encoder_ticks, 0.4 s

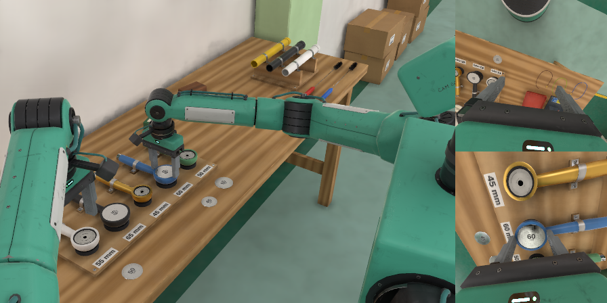R joints 68 34 -63 59 67 -92 119, 747 -347 862, -1 0 -100, 99 -14 -1, 66. L joints 101 34 -84 90 -81 101 -123, 623 166 1118, 0 0 -100, 0 100 0, 110. Torso joints 629. Camera 156 599 1681, 32 -76 -56, -92 -40 2
2818,2432,1334,2718,2809,997,3397,66,3192,2440,1087,3076,1124,3201,652,110,629

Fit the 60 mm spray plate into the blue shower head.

2839,2443,1346,2746,2815,959,3409,85,3192,2441,1088,3078,1124,3201,653,110,628
